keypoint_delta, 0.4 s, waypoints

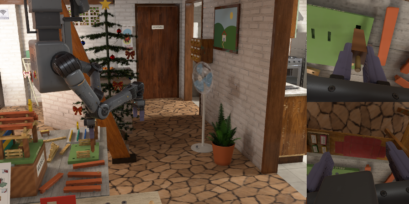R -107 613 1986, 0 100 0, 46 0 -89, 94. L -415 720 1926, -1 100 0, 17 0 -99, 23. Base. Camera 1692, 0 25 97, 100 1 0

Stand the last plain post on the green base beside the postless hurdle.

R500500500500499501500500501 L500527500498499523505500478 B500500500
